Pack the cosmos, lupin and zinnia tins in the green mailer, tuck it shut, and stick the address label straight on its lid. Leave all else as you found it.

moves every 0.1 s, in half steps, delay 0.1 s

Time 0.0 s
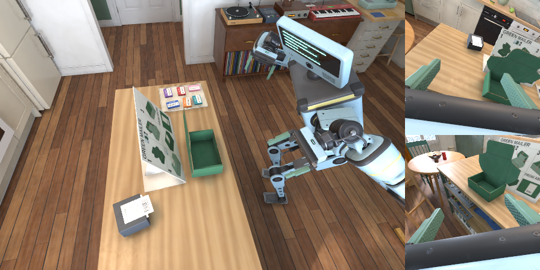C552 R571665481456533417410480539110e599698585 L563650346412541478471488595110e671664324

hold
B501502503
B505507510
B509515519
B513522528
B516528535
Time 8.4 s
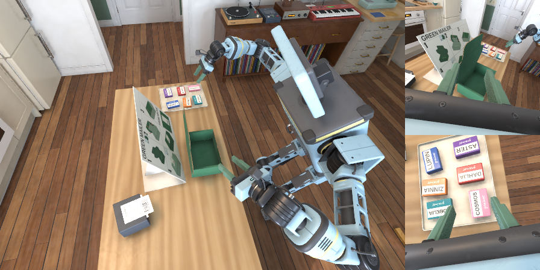C552 R494712530444582486476500597064e594683567 L522656345444530577582505557045e616680284

R494520506 L480566495471494475500e473478511
R496514504500502498500 L483562489473492477500
R498508502 L485562485471492475500
L487550487475492479500
L492526494487496489500
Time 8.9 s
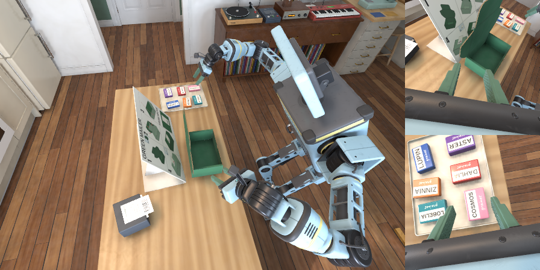C552 R493717531446583487478500598064e593685566 L517674343452561563579500561042e609676287

L498508498496498498497
hold
L500500500500500500500
hold
hold
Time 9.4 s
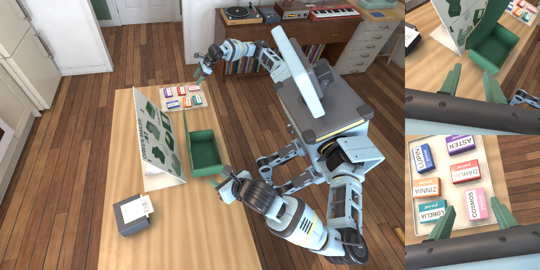C552 R493717531446583488478500598064e593685566 L516678342453567558578500563039e607676288

hold
R490520499
R478540499500502500500
R476550497 L500500500
R482548499
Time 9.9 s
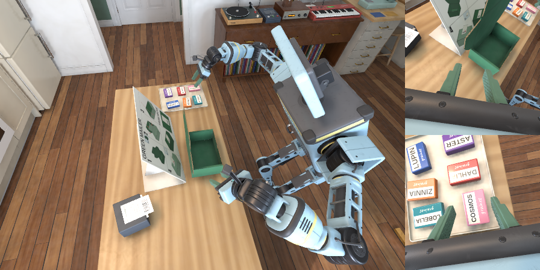C552 R490722531446583488479500598064e591687566 L516678342454567558578500562039e607676288

R490542499
R496534500
R500522500
R500512500
hold
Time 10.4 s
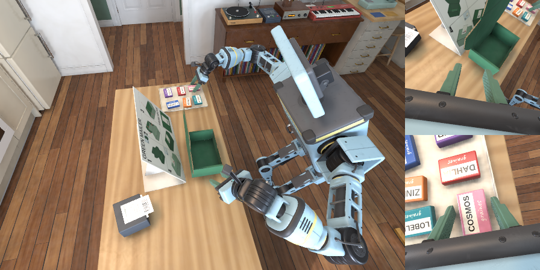C552 R488731531446583488479500598064e590691565 L516678342454567558578500562039e607676288

hold
R500500500500500500479
hold
hold
hold
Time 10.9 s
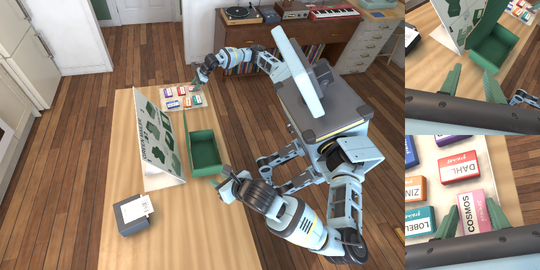C552 R488732531446583488479500598050e590691565 L517678342454567558578500562039e607676288

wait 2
R500468500
R500436496
R501432478
R502450454
R504468426502498500500
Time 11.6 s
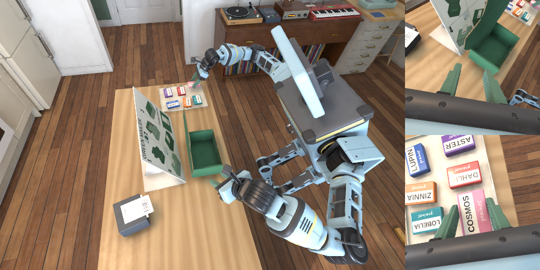C552 R488722529446583488479500598049e588691564 L517678342454567558578500562039e607675288

R505480406
R505486396500496500500
R505486394
R505486394500496500500
R505488394
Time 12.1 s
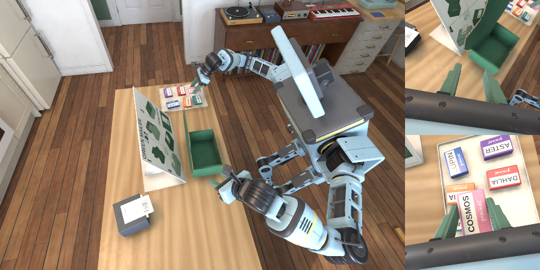C552 R489716505446583487477500597049e575699556 L516678342454567558578500562039e607675288

R505486396500496502500e439514445
R507486396
R507486396498496500500
R505488394
R507488394500498500500
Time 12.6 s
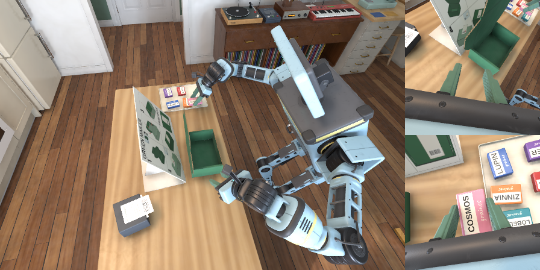C552 R491712476446583485474500596049e558704540 L517678342454567558578500562039e607676288

R509488394
R511490396500496502500
R511492396
R515496397e464476428
R517498395e467468430
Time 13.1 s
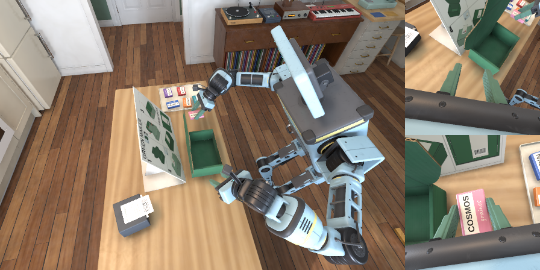C552 R493709448446583484472500596049e545704519 L516678342454567558578500562039e607676288

R519498397e471464430
R521500397e476472423
R519500399e481478411
R519500397e486476415
R521500397e490466415
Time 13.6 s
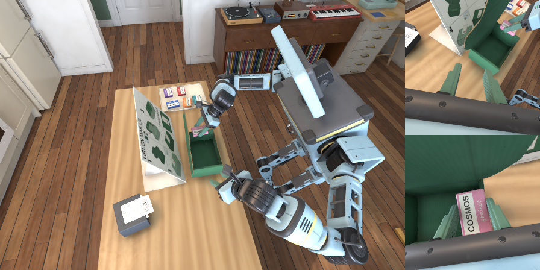C552 R498709420446583484472500596049e538696498 L516678342454567558578500562039e607676288

R521498405e496472418
R513500441
hold
hold
hold
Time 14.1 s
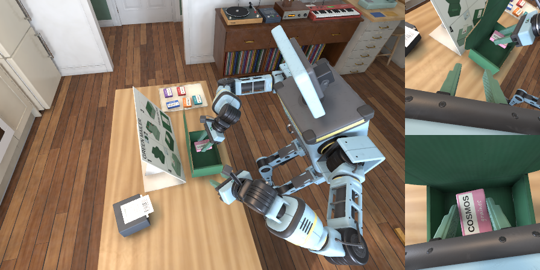C552 R502709401446583484472500596049e536691481 L517678342454567558578500562039e607675288

hold
R500500498
R496512500
R488536499
R482554497
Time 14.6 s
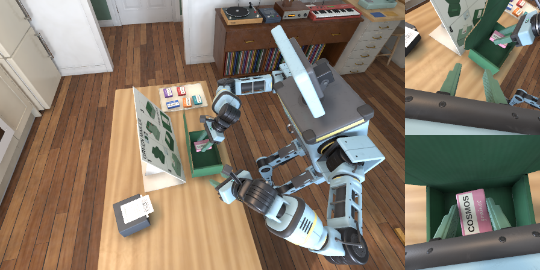C552 R501710401446583484471500596049e536692482 L517678342454567558578500562039e607675288

R482560497
R484556497
R488554499
R492548500500500500500
R496542500
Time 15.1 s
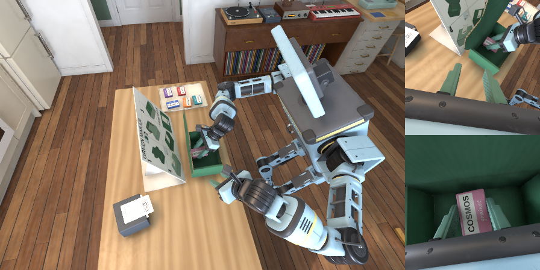C552 R497725400446583484472500596049e538699483 L516678342454567558578500562039e607675288

R498530498
R500518500
R500506500500500500514
hold
hold
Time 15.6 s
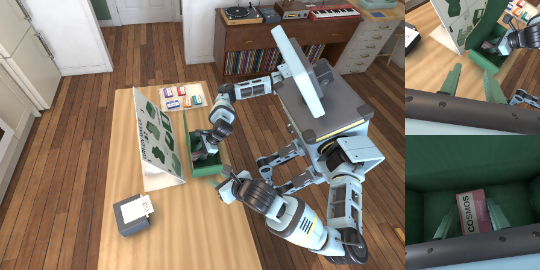C552 R496732400446583484472500596051e538703483 L516678342454567558578500562039e607675288

hold
hold
hold
R504466500
R510432503
R518410507
